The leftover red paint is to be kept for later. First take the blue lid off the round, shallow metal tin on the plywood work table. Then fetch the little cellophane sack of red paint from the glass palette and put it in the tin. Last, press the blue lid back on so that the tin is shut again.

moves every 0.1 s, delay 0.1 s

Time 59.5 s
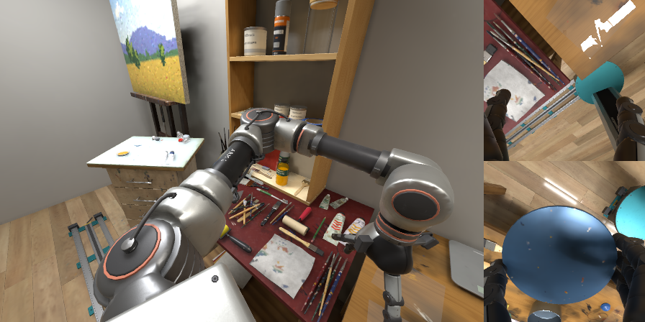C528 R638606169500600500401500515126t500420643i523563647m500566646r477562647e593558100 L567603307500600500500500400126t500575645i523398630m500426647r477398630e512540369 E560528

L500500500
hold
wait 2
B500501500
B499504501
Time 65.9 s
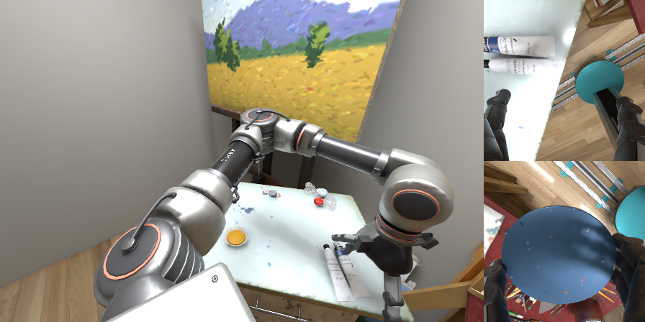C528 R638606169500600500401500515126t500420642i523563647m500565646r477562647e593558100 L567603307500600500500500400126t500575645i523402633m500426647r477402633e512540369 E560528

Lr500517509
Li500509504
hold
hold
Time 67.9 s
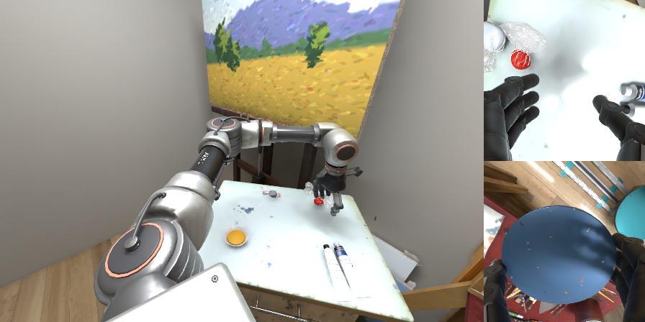C528 R638606169500600500401500515126t500420642i523563647m500565646r477562647e593558100 L576608376512598514509513401066t500545645i523462647m500461647r477461647e486549378 E560528

L506502541504498497500t500496500e500501500
L505502533503499497500t500498500i500498500e503500500
L503501518t500498500
L501501505
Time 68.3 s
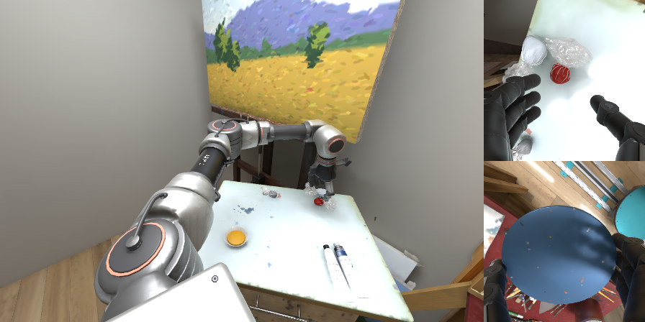C528 R638606169500600500401500515126t500420642i523563647m500565646r477562647e593558100 L579611397516597519512517402061t500541645i523463647m500463647r477463647e487551379 E560528

hold
hold
hold
hold
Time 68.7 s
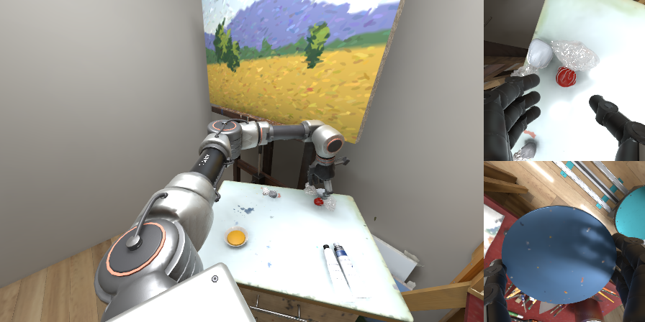C528 R638606169500600500401500515126t500420642i523563647m500565646r477562647e593558100 L579611399517597519512517402060t500540645i523462646m500463647r477463647e487551379 E560528

hold
L500500499
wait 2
Rt500523508i500487502r500485503 L502510501t500497500i500503500m500503500r500503500
L505521502t500498500i500501500m500501500r500501500
L506527503t500495499i500503500m500503500r500503499
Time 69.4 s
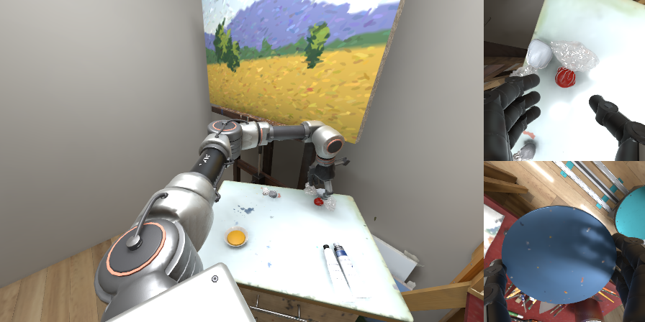C528 R638606169500600500401500515126t500420642i523563647m500565646r477562647e593558100 L580612399517597519512517402059t500540645i523463646m500463647r477463647e487552379 E560528

L506528503t500499500i500500501m500501500r500501500
L504524503t500496500i500502500m500502500r500502500
R500500500 L503519503t500499500
L502515503t500497500m500502500r500502500
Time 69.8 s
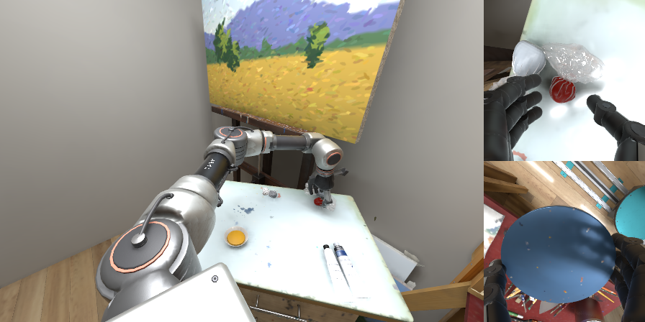C528 R638606169500600500401500515126t500419642i523562647m500565647r477561648e593558100 L582624400517597519512517402054t500537645i523464647m500465647r477465647e490556378 E560528

L502510502t500499500m500501500r500501500
L501506501t500501500
Lt500501500
hold
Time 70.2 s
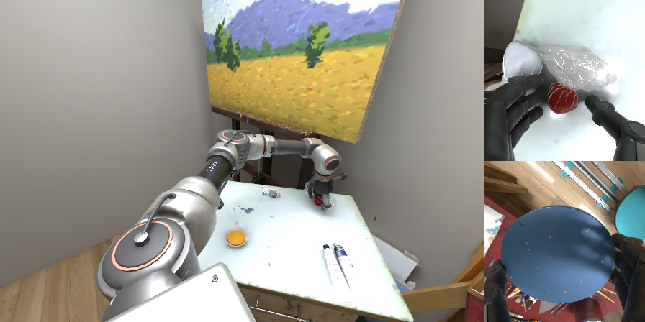C528 R638606169500600500401500515126t500419642i523562647m500565647r477561648e593558100 L583629401517597519512517402051t500535645i523465647m500466647r477466647e492559378 E560528

Lt500497500i500503500m500503500r500503500
Lt500492500i500508500m500509500r500509500
Lt500488500i500512500m500512500r500512500
Lt500488500i500512500m500512500r500512500
Lt500488500i500512500m500512500r500513500
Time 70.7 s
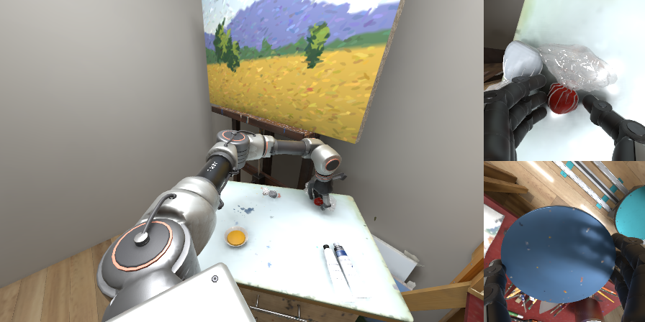C528 R638606169500600500401500515126t500419642i523562647m500565647r477561648e593558100 L583629401517597519512517402040t500530645i523472647m500473647r477473647e492559378 E560528

Lt500488500i500512500m500512500r500511500
Lt500492500i500505500m500507499r500506500
Lt500499500i500505500m500508499r500505500
Lt500496498i500501499m500506498r500503499
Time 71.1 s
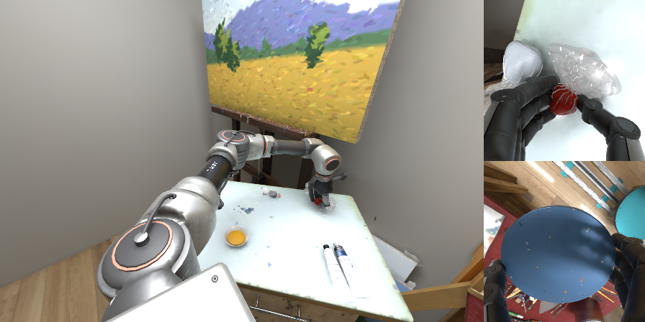C528 R638606169500600500401500515126t500419642i523562647m500565647r477561648e593558100 L583629401517597519512517402022t500520646i523484647m500481648r477485647e492559378 E560528

Lt500492497i500503499m500508497r500504498
hold
Lm500506498r500503499
Lt500494498
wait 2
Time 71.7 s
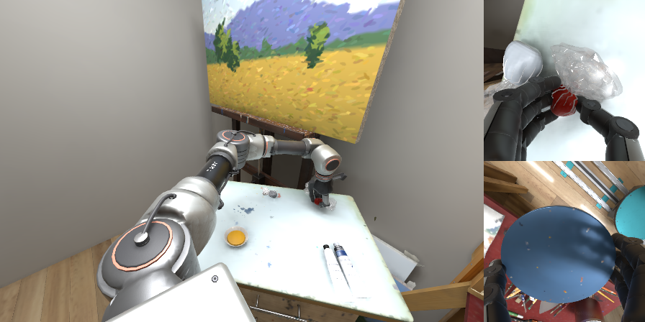C528 R638606169500600500401500515126t500419642i523562647m500565647r477561648e593558100 L583629401517597519512517402018t500518645i523487646m500482647r477488646e492559378 E560528

L497487496
L494474491
L491466483500499501500
Rt500525508i500488502r500487501 L489464474
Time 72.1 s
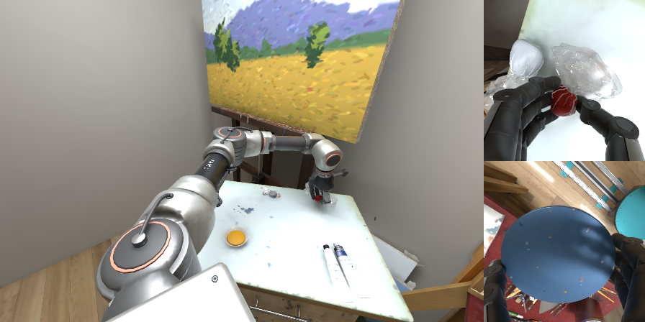C528 R638606169500600500401500515126t500419642i523562647m500565647r477561648e593558100 L581622398517597520512518402018t500518645i523487646m500482647r477488646e489556378 E560528

L490472463e489483500
L492483455
L493490450
L493493449
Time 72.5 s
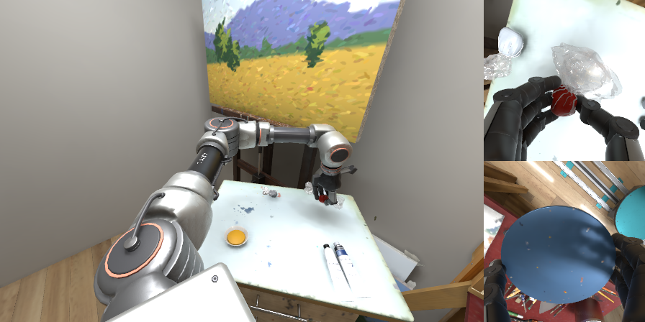C528 R638606169500600500401500515126t500419642i523562647m500565647r477561648e593558100 L577610381517596520513518402018t500518645i523487646m500482647r477488646e485549379 E560528

L493494449
L494494448
L494494448
L494494448e517490495
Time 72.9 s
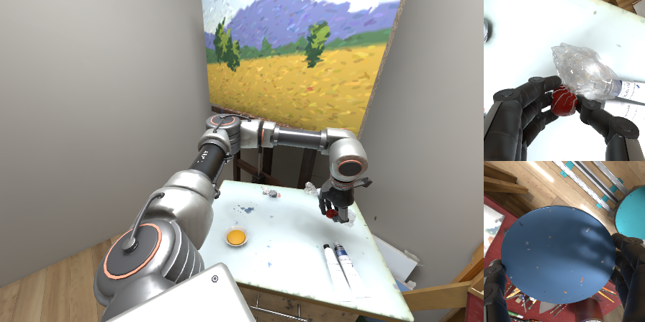C528 R638606169500600500401500515126t500419642i523562647m500565647r477561647e593558100 L574607358517596520513518403018t500518645i523487646m500482647r477488646e487547378 E560528

L494494448e519488494
L493494448e523489492
L493494449e525490491
L494494449e528489489
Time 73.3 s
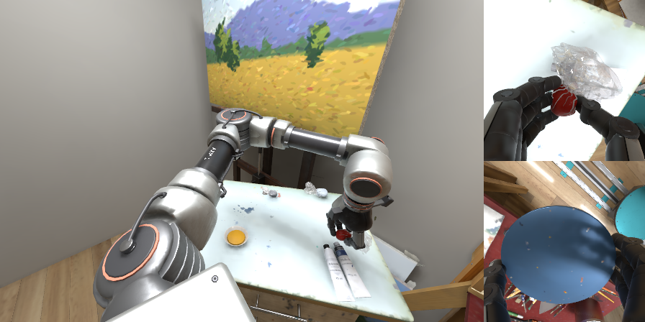C528 R638606169500600500401500515126t500419642i523562647m500565647r477561647e593558100 L571605338517597520513518402018t500518645i523487646m500482647r477488646e495542375 E560528

L494494449
L494494452
L494495458
L495496466
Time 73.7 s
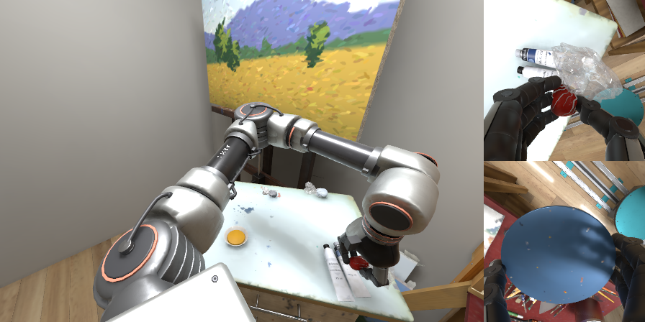C528 R638606169500600500401500515126t500419642i523562647m500565647r477561647e593558100 L568602313517597520513518402018t500518645i523487646m500482647r477488646e508537369 E560528

L497498481
L499499494
hold
hold
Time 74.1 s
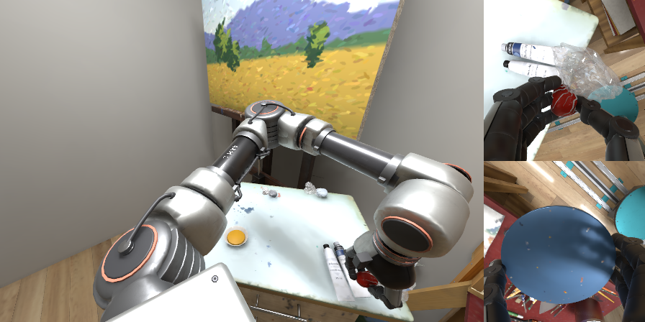C528 R638606169500600500401500515126t500419642i523562647m500565647r477561647e593558100 L567601306516597520513518402018t500518645i523487646m500482647r477488646e515535365 E560528

E498500
E484503
E457509
E423516
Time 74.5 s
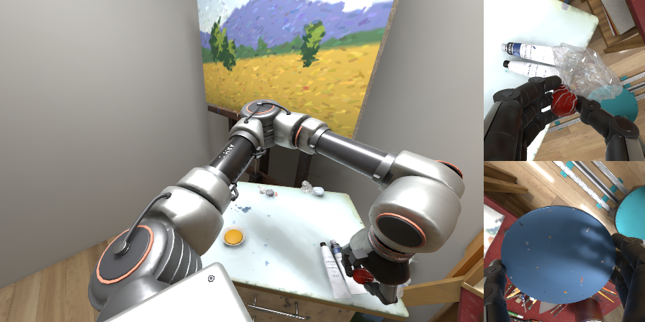C528 R640606174500600500401500511126t500419642i523562647m500565647r477561647e598558103 L564601308516597520516518403018t500518645i523487646m500482647r477488646e510535366 E558528

E393523
E372527
E363529
E367528
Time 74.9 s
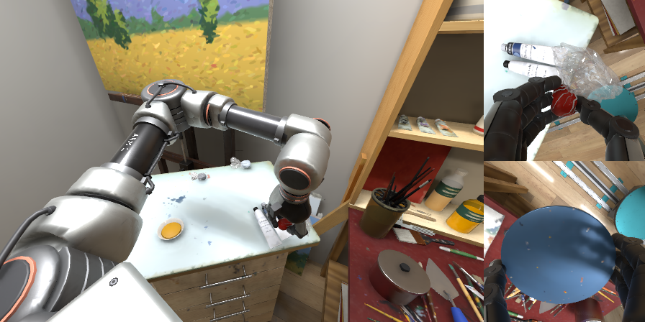C534 R649603244500600500406500465126t500419642i523562647m500565647r477561647e644556162 L520599329505597525558518421018t500518645i523487646m500482647r477488646e446533356 E531534

E384524
E413518
E448511
hold
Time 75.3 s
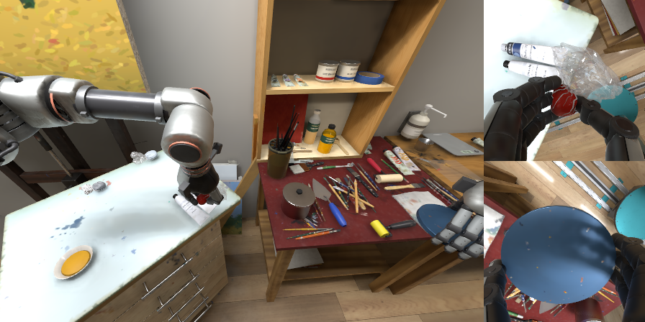C540 R625601313500600500433500425126t500419642i523562647m500565647r477561647e658553238 L471597328493597524589518457018t500518645i523487646m500482647r477488646e393531317 E503540

hold
hold
hold
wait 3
B500498499
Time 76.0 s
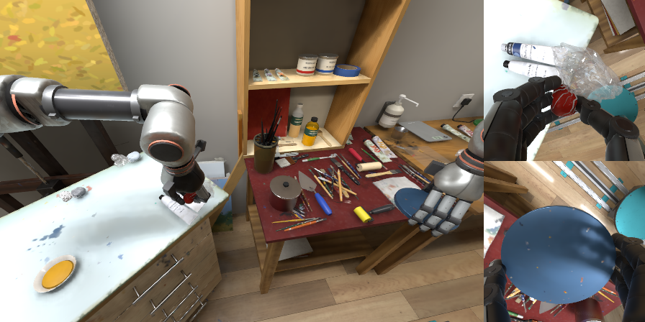C541 R620601320500600500437500422126t500419642i523562647m500565647r477561647e657553246 L466596327491597524591518462018t500518645i523487646m500482647r477488646e388530312 E500541

B501493498
B502488497
B502484496
R502501500 B503480494
